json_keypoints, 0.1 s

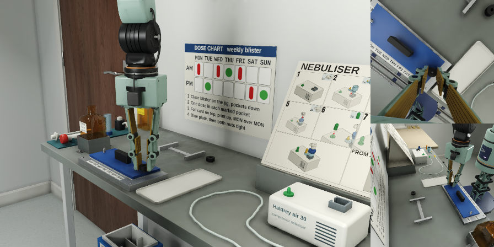R 597 273 60, 1 0 -100, 54 -84 0, 25. Camera 49 -508 408, 65 72 -24, 74 -67 0
{"arm": {"points": [596.3, 272.3, 180.1, 584.9, 291.7, 60.0, 609.3, 253.3, 60.1]}}

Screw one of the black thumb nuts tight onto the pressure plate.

{"arm": {"points": [596.5, 271.4, 180.1, 592.9, 291.9, 60.2, 600.6, 252.4, 60.0]}}
